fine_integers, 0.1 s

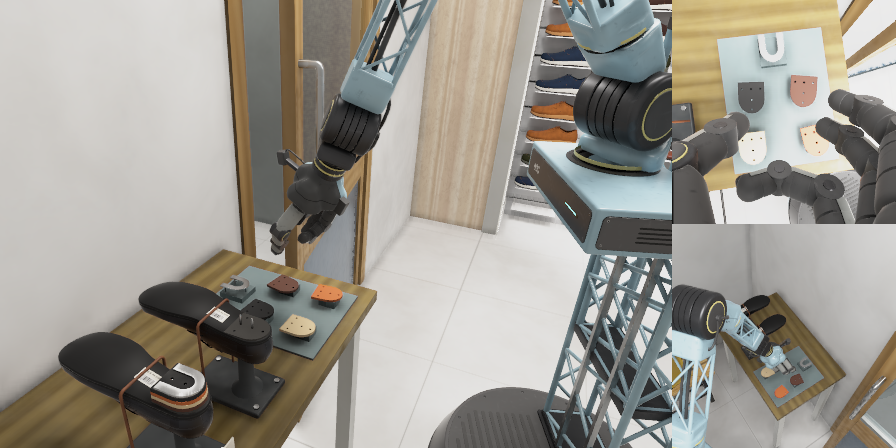R 662 72 191, 38 -23 -89, -49 -87 1, 67, tips 0 -47 176, 30 51 178, 0 43 178, -30 -26 129. Camera 514 920 648, 7 -89 -45, -100 -9 3
66167,7224,19086,28402,-7443,6656,6673,0,-4729,17602,3034,5073,17819,0,4274,17794,-3034,-2646,12869

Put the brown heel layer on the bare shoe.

67384,4369,15726,28296,-7645,6379,6669,0,-4696,17599,3034,5120,17790,0,4302,17815,-3034,-2595,12267
